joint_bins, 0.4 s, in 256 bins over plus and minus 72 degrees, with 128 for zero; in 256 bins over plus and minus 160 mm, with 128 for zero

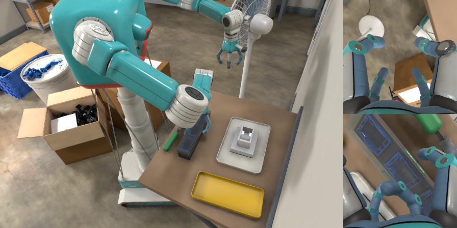R joints 58 39 -88 104 68 -96 16, 314 -238 59, -20 -41 -89, 38 81 -45, 72, tips 0 -102 102, 43 0 123, 0 -17 79, -43 0 123. L joints 60 27 -61 76 -115 87 -46, 502 120 126, 1 -3 -100, -21 -98 3, 64, tips 0 39 123, 39 0 123, 0 -39 123, -39 0 123. Torso joints 612. Base. Camera 309 -866 813, -9 69 -72, 99 3 -10

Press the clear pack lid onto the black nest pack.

125 136 126 134 124 131 127 145 128 128 128 128 128 128 128 128 128 128 128 128 128 128 128 128 128 128 128 130 128 128 128 128 128 128 128 128 128 128 128 128 128 128 128 128
